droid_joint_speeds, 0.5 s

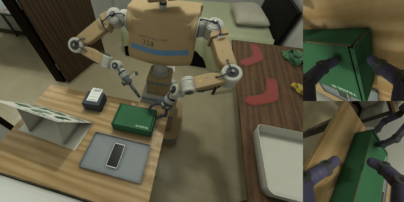R joints 50 55 -103 133 4 -33 72, 297 -86 99, 42 70 -58, 59 28 76, 43, tips 0 -30 146, 0 30 147. L joints 74 27 -93 101 -50 -17 58, 396 47 73, 18 -48 -86, 15 87 -46, 44, tips 0 30 146, 0 -31 147. Torso joints 497. Base. Camera 914 157 895, -59 -15 -79, -24 97 0

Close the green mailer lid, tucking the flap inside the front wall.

[0.03, 0.05, -0.02, 0.03, -0.01, 0.02, 0.01, 0.74, 0.000, 0.016, -0.001, 0.000, -0.011, 0.000, 0.03, 0.00, 0.02, 0.03, -0.04, 0.01, 0.03, 0.68, 0.000, 0.000, 0.000, 0.000, 0.002, 0.000, 0.000, 0.000, 0.000, 0.000]
